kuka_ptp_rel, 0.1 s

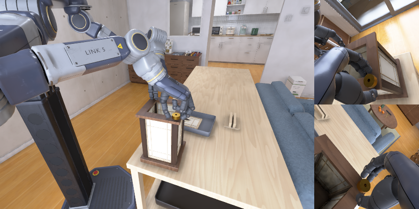R joints 77 73 -97 117 43 -68 53, 458 -289 249, -1 -1 -100, 99 -13 0, 31, tips 15 23 124, 24 70 125, 6 69 125, -10 40 60, -21 41 54. L joints 4 55 -61 84 69 -78 -33, 405 -122 250, 0 0 -100, 13 99 0, 32, tips 15 -23 124, 24 -70 125, 7 -70 125, -10 -41 60, -22 -41 54. Torso joints 707. Base. Camera 362 -698 512, 8 88 -47, 99 -11 -3

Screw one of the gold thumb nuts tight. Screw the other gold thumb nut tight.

R: PTP_REL {A1 0.96, A2 2.31, A3 -0.75, A4 -2.45, A5 9.22, A6 5.68, A7 -13.28}
R: GRIP(31.5)
R: SET_little({little_x 0.2, little_y 0.1, little_z 1.7})
L: PTP_REL {A1 0.47, A2 -1.61, A3 -0.94, A4 3.41, A5 -7.03, A6 0.52, A7 10.28}
L: GRIP(32.5)
L: SET_little({little_x 0.4, little_y 0.7, little_z 1.9})
